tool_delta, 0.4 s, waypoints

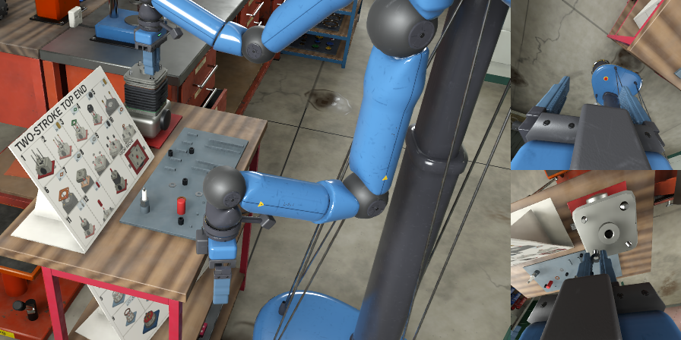R -234 750 1512, 0 100 0, 35 0 94, 18. L -3 835 799, 0 100 0, -13 0 99, 94. Base. Camera 1775, 5 58 81, 100 -8 0

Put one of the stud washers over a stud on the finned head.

R500500506501500500482 L501500500 B500500500
